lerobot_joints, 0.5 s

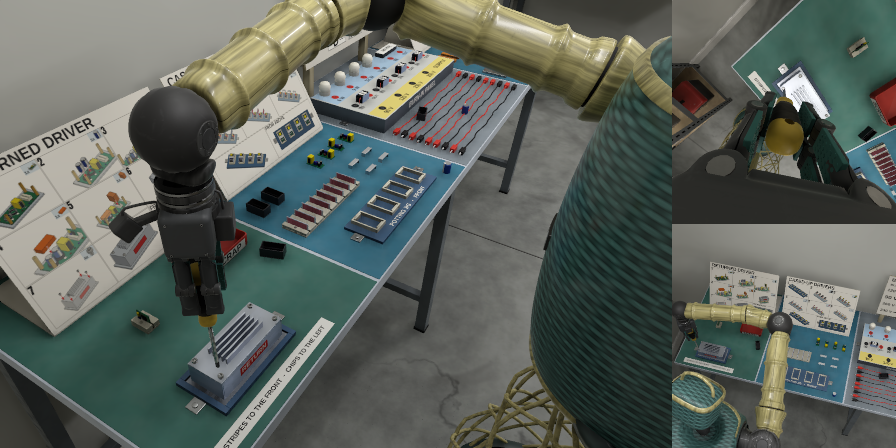R joints 102 -2 87 95 -78 -86 -119, 565 312 234, 0 1 -100, 57 -82 -1, 31. Torso joints 636. Base. Camera 197 647 726, 37 -69 -62, -87 -49 3
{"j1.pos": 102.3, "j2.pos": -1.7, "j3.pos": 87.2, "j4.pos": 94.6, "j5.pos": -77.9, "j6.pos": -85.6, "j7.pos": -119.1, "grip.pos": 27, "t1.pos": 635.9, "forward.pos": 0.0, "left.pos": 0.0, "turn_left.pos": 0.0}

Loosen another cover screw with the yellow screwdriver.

{"j1.pos": 106.4, "j2.pos": -0.4, "j3.pos": 83.6, "j4.pos": 96.2, "j5.pos": -74.0, "j6.pos": -82.0, "j7.pos": -61.7, "grip.pos": 23, "t1.pos": 635.6, "forward.pos": 0.0, "left.pos": 0.0, "turn_left.pos": 0.0}
